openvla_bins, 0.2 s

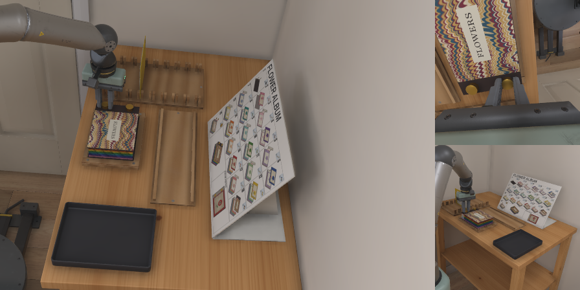R -325 -121 1482, -13 68 72, -99 -15 -3, 21. Camera 1093, 13 -68 -72

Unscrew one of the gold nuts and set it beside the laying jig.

128 128 128 139 69 65 0
